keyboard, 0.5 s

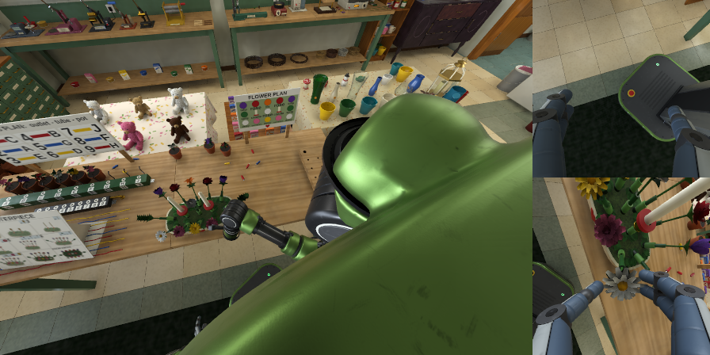R -168 789 253, -28 84 46, -1 -48 88, 49, tips 0 -33 145, 12 32 146, -12 33 147. L -257 1104 -149, 6 89 45, 98 3 -17, 126, tips 0 75 145, 12 -74 147, -12 -74 147. Base. Head -42 57. Camera 1811, 0 85 53, 100 0 0

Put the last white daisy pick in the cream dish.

R> a4 f7 w4 e1 l2 x14
